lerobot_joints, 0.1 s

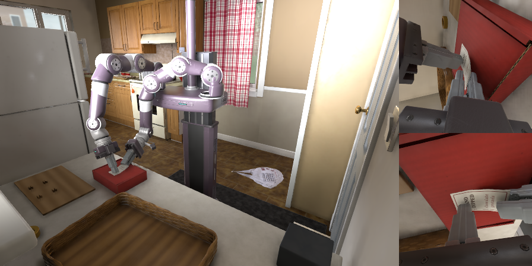R joints -3 70 6 85 -116 -27 42, 529 -71 65, 5 42 -91, -99 14 1, 0. L joints -59 74 33 67 73 -66 -103, 465 -74 67, 90 19 -40, -42 4 -91, 10. Torso joints 818. Base. Camera 1071 676 566, -81 -46 -36, -49 87 1
{"right_j1.pos": -3.3, "right_j2.pos": 70.2, "right_j3.pos": 5.6, "right_j4.pos": 85.1, "right_j5.pos": -116.3, "right_j6.pos": -27.4, "right_j7.pos": 41.5, "right_grip.pos": 0, "left_j1.pos": -59.0, "left_j2.pos": 74.1, "left_j3.pos": 33.0, "left_j4.pos": 67.2, "left_j5.pos": 73.3, "left_j6.pos": -65.8, "left_j7.pos": -103.1, "left_grip.pos": 11, "t1.pos": 818.2, "forward.pos": 0.0, "left.pos": 0.0, "turn_left.pos": 0.0}

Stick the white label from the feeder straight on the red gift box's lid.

{"right_j1.pos": -3.3, "right_j2.pos": 70.7, "right_j3.pos": 5.6, "right_j4.pos": 84.7, "right_j5.pos": -116.4, "right_j6.pos": -27.3, "right_j7.pos": 41.7, "right_grip.pos": 0, "left_j1.pos": -60.4, "left_j2.pos": 71.5, "left_j3.pos": 35.3, "left_j4.pos": 70.4, "left_j5.pos": 73.4, "left_j6.pos": -66.8, "left_j7.pos": -100.0, "left_grip.pos": 23, "t1.pos": 817.7, "forward.pos": 0.0, "left.pos": -0.1, "turn_left.pos": 0.0}
